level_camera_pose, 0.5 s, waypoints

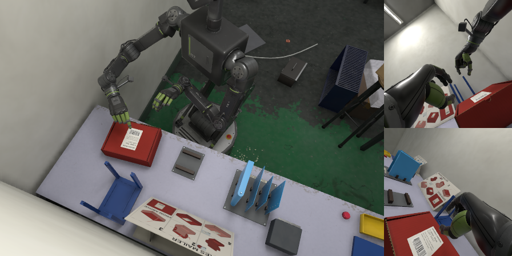R -283 1077 577, 25 83 -51, 35 -56 -75, 26, tips 15 18 124, 15 76 125, 7 43 74, -10 40 66, -22 39 59. L -163 1122 688, -50 34 -79, 17 94 30, 29, tips 15 -25 124, 24 -68 125, 6 -69 125, -10 -40 66, -21 -39 60. Base. Camera 1280, 1 89 46, 100 -1 0
R429769394525583449535444425026t500500500i500500500m500500500r500500500l500500500 L459781422450534421517594530029t500500500i500500500m500500500r500500500l500500500 B500500500

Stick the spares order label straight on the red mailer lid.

done
